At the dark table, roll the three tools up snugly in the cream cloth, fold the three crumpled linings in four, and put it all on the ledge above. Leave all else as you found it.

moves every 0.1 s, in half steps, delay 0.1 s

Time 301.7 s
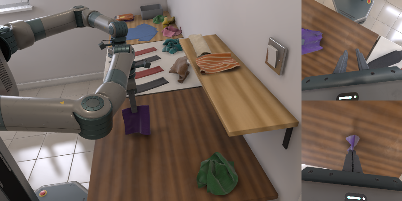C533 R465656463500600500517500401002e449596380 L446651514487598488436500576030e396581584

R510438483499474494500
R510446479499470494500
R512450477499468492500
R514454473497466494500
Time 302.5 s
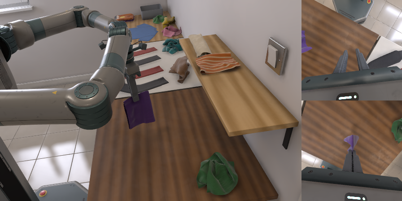C533 R470639457507600498547495412002e450584375 L446651514487598488436500576030e396581584

R521462466499468492500
R521464466499468492500
R521464466499466492500
R523464466497468494500
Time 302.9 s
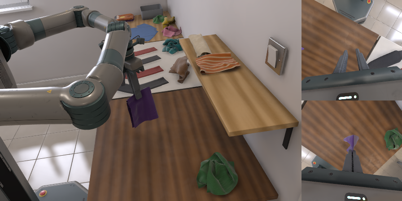C533 R473633452511599499562492422002e450580370 L446651514487598488436500576030e396581584

R523462466497466494500
R523460468497468492500
R523458468497468492500
R523456470495468490500
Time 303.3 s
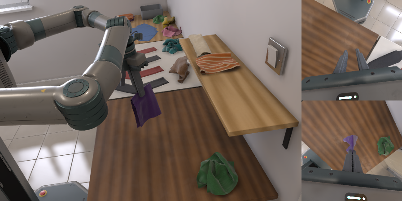C533 R478627447515599500575489435002e450576365 L446651514487598488436500576030e396581584

R525454470493470487500
R525456472491470485500
R525454472491472485500
R527454472491472485500
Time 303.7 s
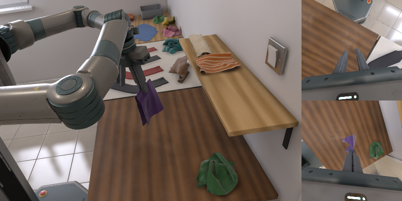C533 R482620442521598500585482450002e449571361 L446651514487598488436500576030e396581584

R527454470491472483500
R529454470491472483500
R529454472491472483500
R531452473491472485500
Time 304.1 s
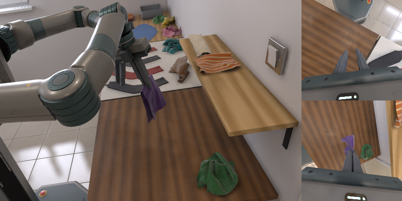C533 R486613438530595499589472465002e448566357 L446651514487598488436500576030e396581584

R531452473491472485500
R531454473491470485500
R533452471491472483500
R535452471491472483500
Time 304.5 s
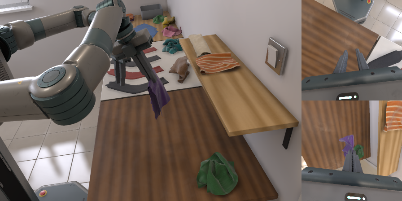C533 R492605434538593500591463481002e447561353 L446651514487598488436500576030e396581584

R533452473491472483500
R530456475491474485500
R526462478493478487500
R522470484495482490500
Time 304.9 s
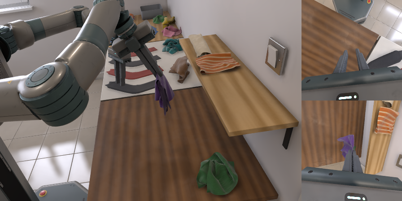C533 R498598430546589502589454498002e445558348 L446651514487598488436500576030e396581584

R515478487495486491500
R509484491
R503490494498496498500
hold
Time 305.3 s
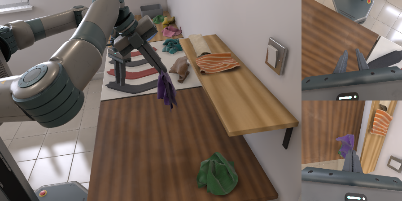C533 R501594428550587504586450507002e444556346 L446651514487598488436500576030e396581584

hold
hold
hold
hold
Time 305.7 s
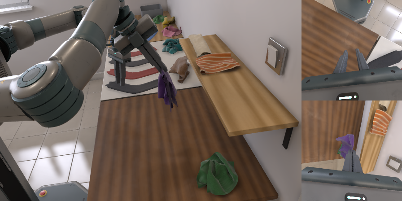C533 R501594427550587504586450507002e444556346 L446651514487598488436500576030e396581584

hold
hold
R504492500500500498500
R510484501500500496500
R522470502501500492500
